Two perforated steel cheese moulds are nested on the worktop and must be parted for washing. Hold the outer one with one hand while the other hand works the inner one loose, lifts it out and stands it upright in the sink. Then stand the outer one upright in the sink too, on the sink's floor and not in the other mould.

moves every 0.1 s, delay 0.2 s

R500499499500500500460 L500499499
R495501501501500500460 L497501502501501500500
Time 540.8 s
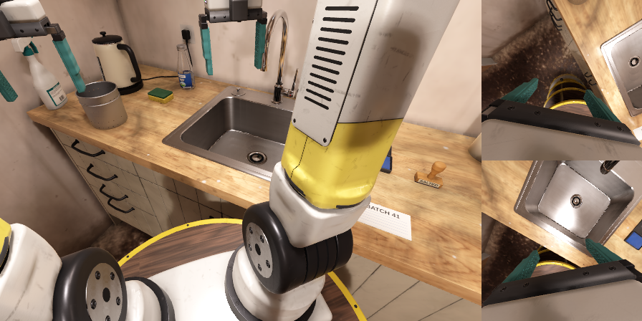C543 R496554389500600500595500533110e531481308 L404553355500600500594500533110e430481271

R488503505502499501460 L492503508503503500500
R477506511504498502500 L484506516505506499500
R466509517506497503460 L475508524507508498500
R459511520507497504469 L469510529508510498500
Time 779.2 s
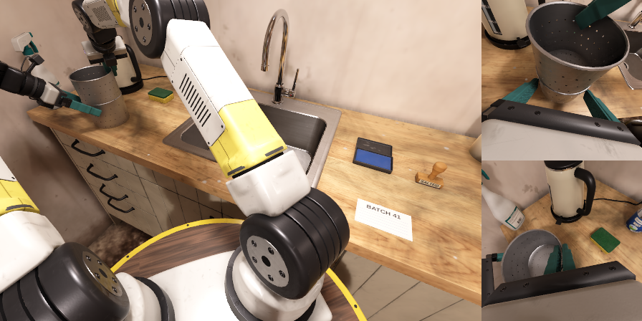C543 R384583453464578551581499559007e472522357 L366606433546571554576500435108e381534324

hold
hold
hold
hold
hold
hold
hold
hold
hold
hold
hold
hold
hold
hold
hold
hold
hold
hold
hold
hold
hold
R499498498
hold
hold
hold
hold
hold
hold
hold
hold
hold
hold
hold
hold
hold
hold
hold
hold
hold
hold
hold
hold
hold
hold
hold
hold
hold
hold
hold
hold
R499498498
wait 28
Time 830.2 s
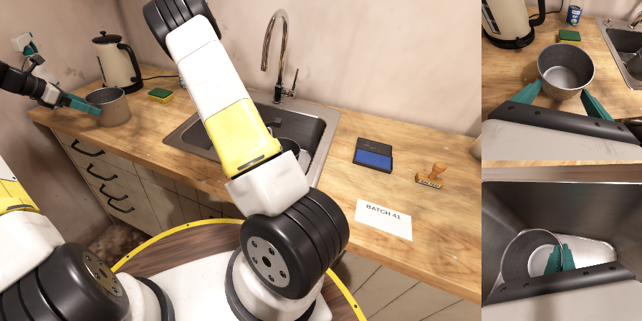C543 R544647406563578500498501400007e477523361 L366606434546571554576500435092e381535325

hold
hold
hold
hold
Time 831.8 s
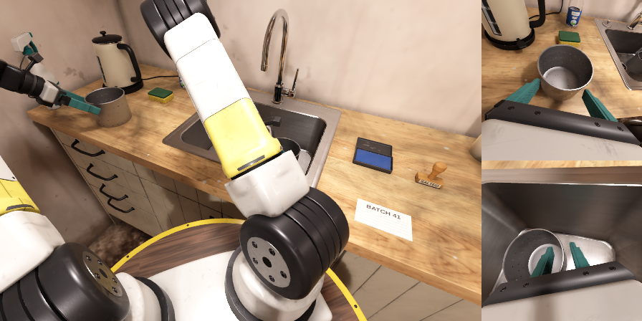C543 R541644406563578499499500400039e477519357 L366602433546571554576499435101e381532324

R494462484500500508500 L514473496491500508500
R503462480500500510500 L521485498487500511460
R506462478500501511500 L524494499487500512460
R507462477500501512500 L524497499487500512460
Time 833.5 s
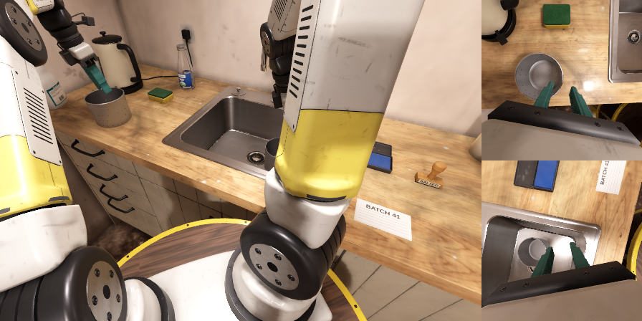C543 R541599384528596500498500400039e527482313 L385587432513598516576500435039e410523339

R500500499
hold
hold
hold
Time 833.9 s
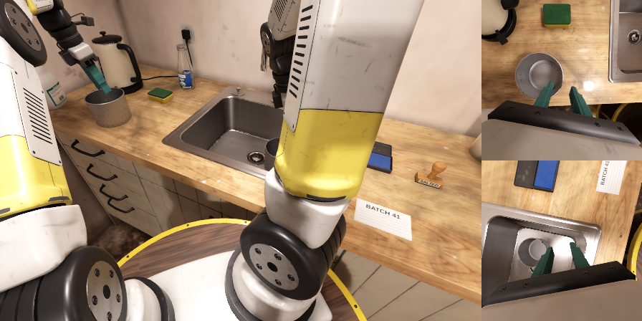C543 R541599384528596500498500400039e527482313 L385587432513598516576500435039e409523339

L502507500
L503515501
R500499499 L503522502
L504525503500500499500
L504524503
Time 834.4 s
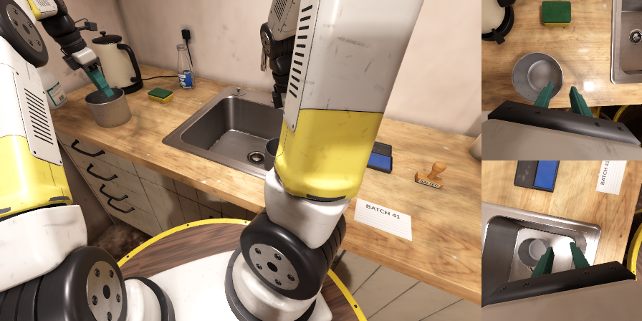C543 R541599384528596500498500400039e527482313 L386593433513598516576500435039e409524340

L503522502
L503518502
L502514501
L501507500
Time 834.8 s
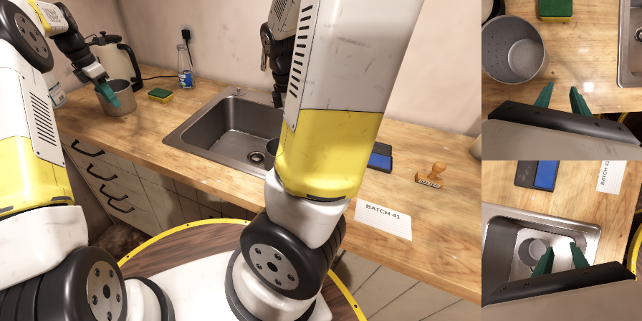C543 R541599384528596500498500400039e527482313 L387604434514598516576499435039e409527342

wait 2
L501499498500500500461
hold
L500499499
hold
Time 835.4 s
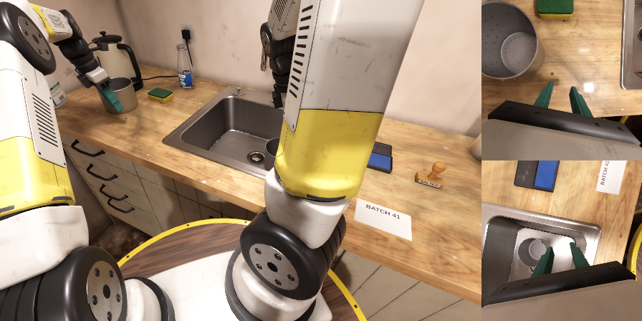C543 R541599384528596500498500400039e527482313 L387606435514598516576499435039e409527342

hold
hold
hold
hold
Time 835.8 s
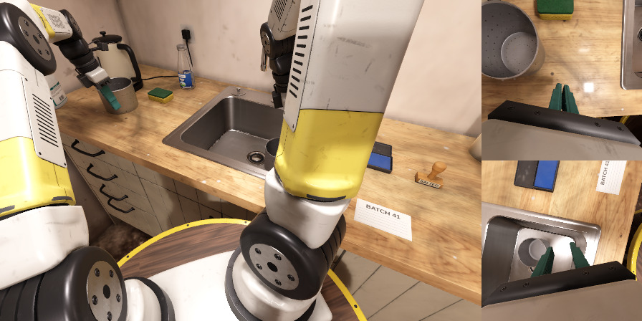C543 R541599384528596500498500400039e527482313 L387606435514598516576499435000e409527342

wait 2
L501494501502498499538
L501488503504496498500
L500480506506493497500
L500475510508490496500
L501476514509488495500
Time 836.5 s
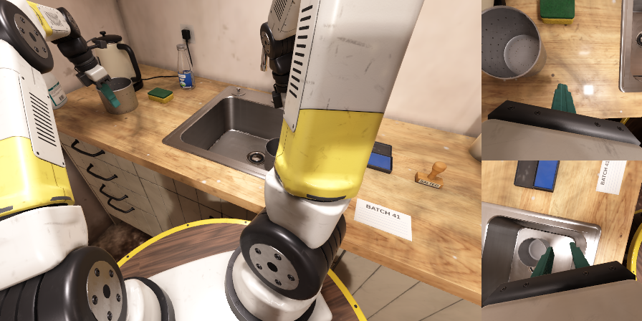C543 R541599384528596500498500400039e527482313 L387602436515597520579500439000e408524340

L501479517510488495500
L500485521511488495500
L500490524511488494500
L500497527510488494500
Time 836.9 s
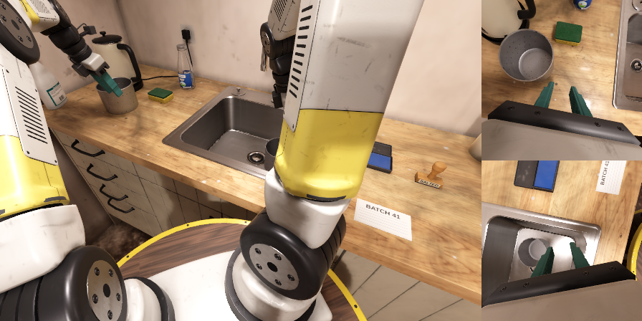C543 R541599384528596500498500400039e527482313 L387593443517592537589502454038e408520336

L499503529510488495500
L502514529508491496500
L504523526505495498500
L505525521
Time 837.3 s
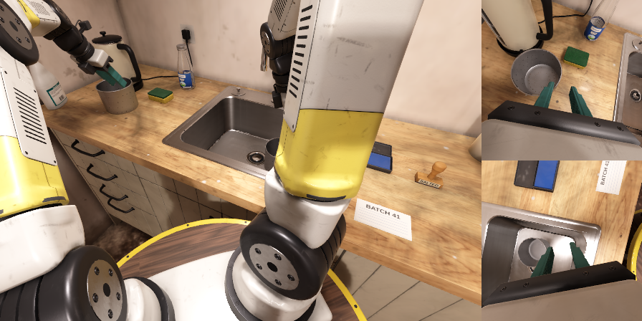C543 R541599384528596500498500400039e527482313 L387593456516584552596500471038e407525339

L505520515501499500500
L504515510
L503512507
L501507503
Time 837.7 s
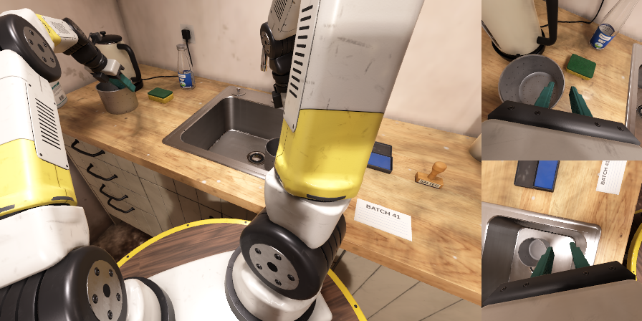C543 R541599384528596500498500400039e527482313 L389603465515582555597499474038e408534345

hold
hold
L500499499500500500462
hold
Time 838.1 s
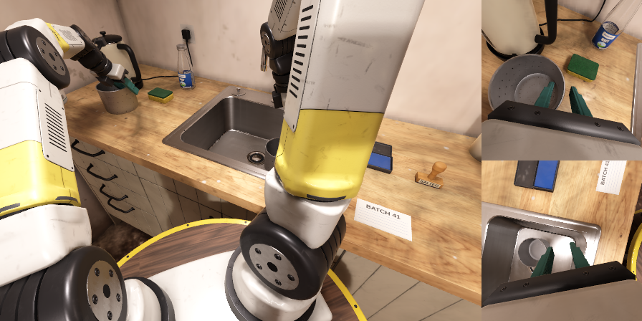C543 R541599384528596500498500400039e527482313 L389606467515582555597500474038e408536346

hold
L501499498
hold
hold
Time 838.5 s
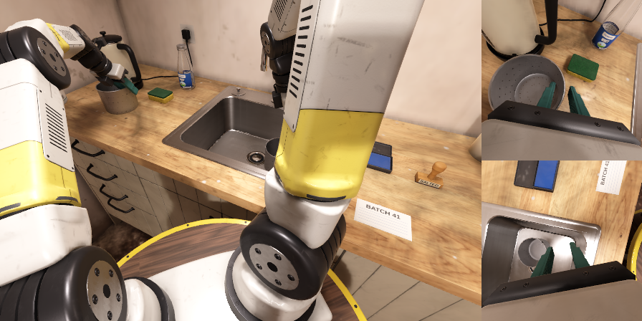C543 R541599384528596500498500400039e527482313 L389606467515582555597500474011e408536347

hold
hold
R503499497 L501490495
R506498496 L503480491
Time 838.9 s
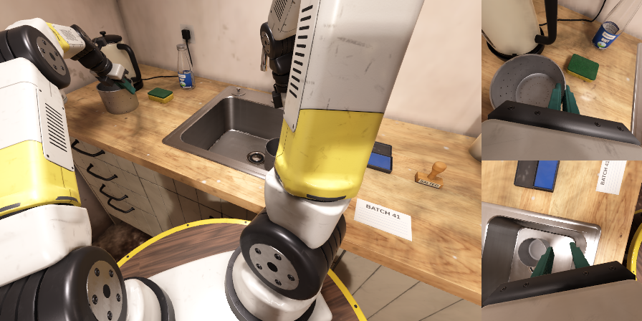C543 R541599384528596500498500400039e527482313 L389606467515582555597500474007e408536347

R510496494 L511470485
R513496492 L523468480
R517495490 L537477479
R520494489 L547491479
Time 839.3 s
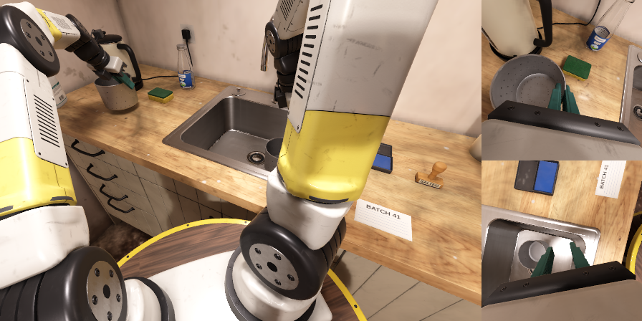C543 R545598382528596500498500400039e531481310 L395595461515582555597499474007e411524340

R523494488 L551498479
R524494487 L551498479e526475487
R524493486 L551498480e527478488
R524493486 L552499480e526481488
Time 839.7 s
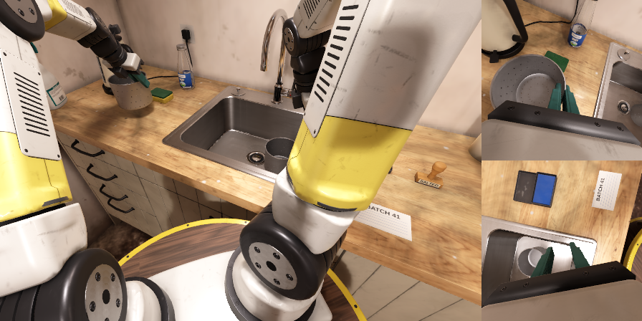C543 R555596378527596500498500400039e539482304 L416593453515582555597499474007e421509332

R524493487 L551499480
R523493487 L551498480
R522494488 L551498479
R519494489 L551499479
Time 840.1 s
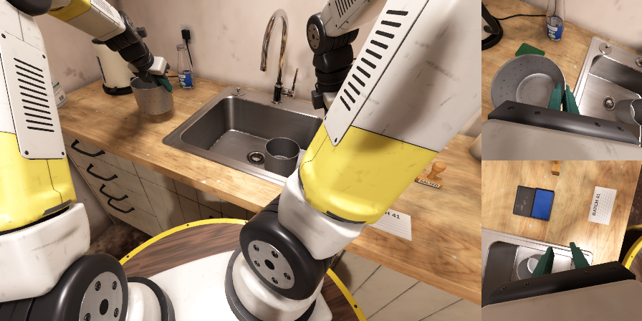C543 R565593373527596500498500400039e548483296 L439593445515582555597499474007e432501326

R515495491 L550499480
R512496492 L551499480
R509497494 L551498480
R505498496 L550499480
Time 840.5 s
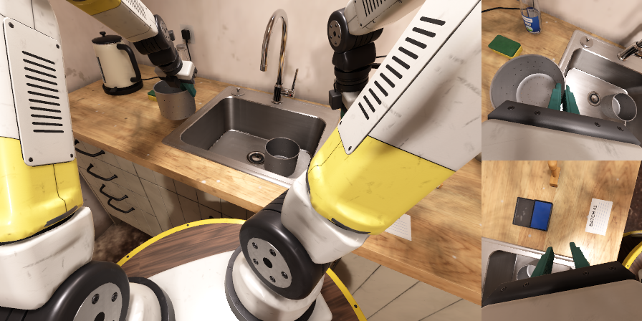C543 R573591369527596500498500400039e552484291 L462593436515582555597499474007e444496321

R502498497 L550504482
L549510486
R499499499 L545521494
L539532502
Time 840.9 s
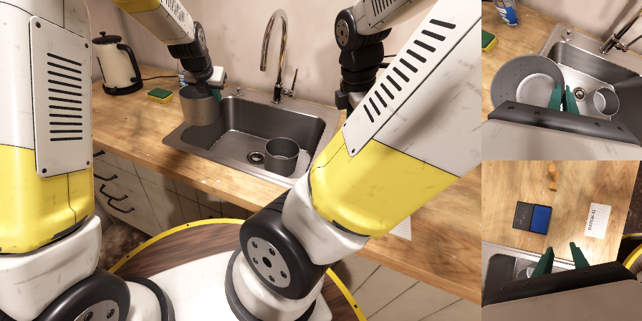C543 R574591368527596500498500400039e553485290 L485596430515582555597499474007e459494318

L529540511
L520544516
L515546519
L514546520
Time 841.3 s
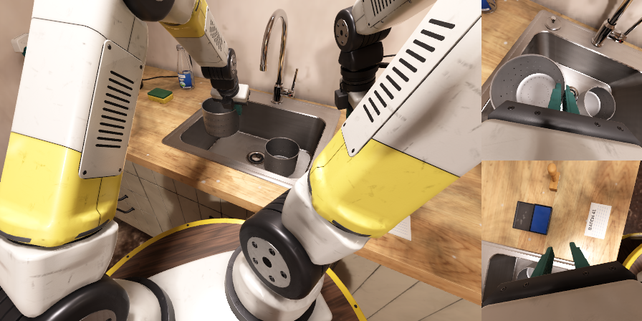C543 R574591368528596500498500400039e552484290 L499613434515582555597499474007e470504328

L514546520
L513545521
L512540519
L510533516
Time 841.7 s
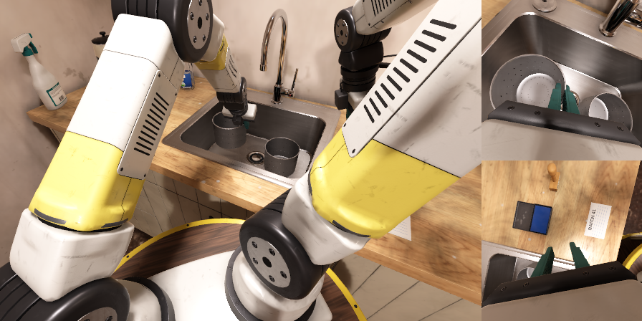C543 R574591368528596500498500400039e552485290 L505634444515582555597499474007e477521342

L506522510
L502513505
L500509502
L499508499
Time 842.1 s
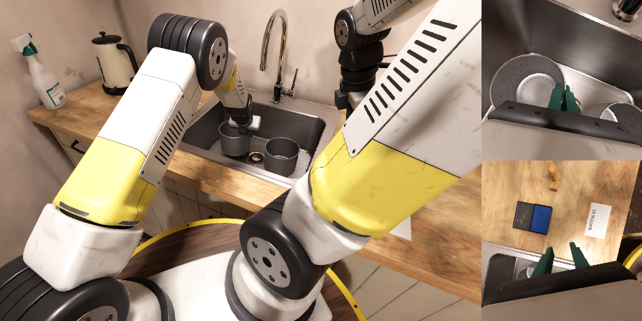C543 R574591368528596500498500400039e552485290 L509646449515582555597499474007e480532347

L499504499
hold
hold
hold
